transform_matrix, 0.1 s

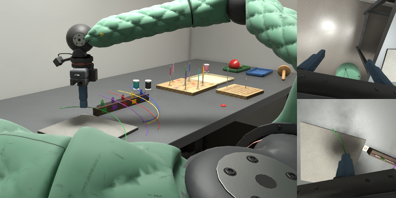R 876 -135 66, 0 0 -100, 65 -76 0, 0. L 876 237 168, 0 0 -100, 0 -100 0, 110. Camera -43 476 398, 69 -67 -28, -70 -72 1
right matrix: 0.763 0.646 0.002 0.876 0.646 -0.763 0.002 -0.135 0.002 0.000 -1.000 0.066; gripper: 0.000
left matrix: 1.000 0.000 -0.002 0.876 0.000 -1.000 0.001 0.237 -0.002 -0.001 -1.000 0.168; gripper: 0.110

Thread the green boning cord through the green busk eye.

right matrix: 0.855 0.519 0.001 0.858 0.519 -0.855 0.001 -0.174 0.001 0.000 -1.000 0.064
left matrix: 1.000 -0.001 -0.003 0.876 -0.001 -1.000 0.001 0.237 -0.003 -0.001 -1.000 0.168
